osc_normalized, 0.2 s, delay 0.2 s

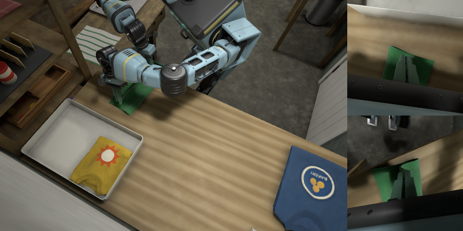R 350 17 78, -17 30 -94, -38 86 34, 3. L 580 112 79, 14 42 -90, 48 -82 -31, 2. Base. Camera 701 698 991, -28 -37 -89, -84 54 4

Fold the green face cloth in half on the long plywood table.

[0.026, -0.069, -0.064, 0.048, 0.020, -0.001, 1.00, 0.027, -0.068, -0.066, 0.036, 0.008, 0.013, 1.00, 0.000, 0.000, 0.000]
